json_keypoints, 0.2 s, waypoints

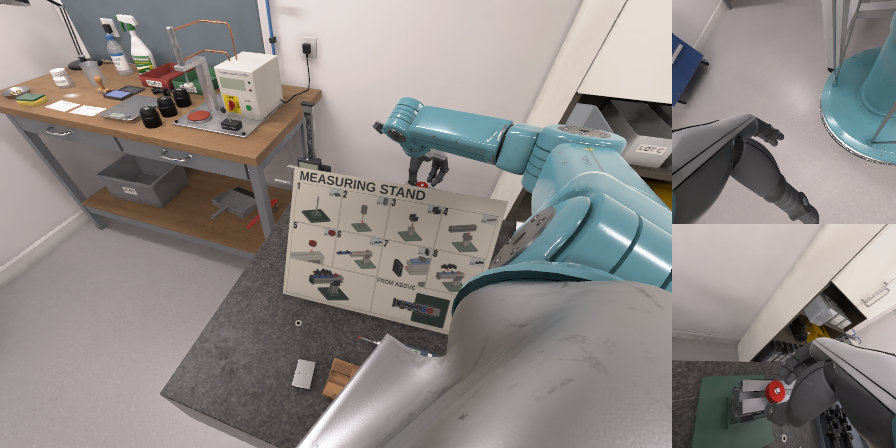R 337 -669 1010, 0 -1 -100, -36 -93 0, 41, tips 14 19 124, 22 75 126, 4 74 125. L 9 325 582, -47 0 -88, -88 0 47, 96, tips 15 12 123, 21 -106 124, 4 -106 125. Base. Head -48 45. Camera 90 -61 1477, 47 -53 -71, -74 -67 0
{"right": {"points": [337.0, -668.7, 1129.9, 348.3, -641.2, 1009.7, 326.3, -697.7, 1010.0], "thumb": [13.7, 18.7, 124.2], "index": [21.5, 74.9, 125.7], "middle": [4.2, 73.9, 125.3]}, "left": {"points": [65.7, 324.8, 687.9, -41.9, 325.1, 609.3, 60.4, 325.1, 554.7], "thumb": [15.2, 12.0, 123.1], "index": [21.2, -105.7, 124.2], "middle": [4.1, -106.2, 125.3]}, "base": [0.0, 0.0, 0.000], "head": [-0.839, 0.785]}

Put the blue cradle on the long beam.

{"right": {"points": [335.6, -667.3, 1146.8, 348.0, -635.3, 1026.6, 324.1, -700.8, 1027.0], "thumb": [14.7, 11.7, 124.2], "index": [21.5, 82.0, 125.7], "middle": [4.2, 81.9, 125.3]}, "left": {"points": [65.7, 324.8, 687.8, -41.9, 325.2, 609.3, 60.4, 325.2, 554.7]}, "head": [-0.841, 0.787]}
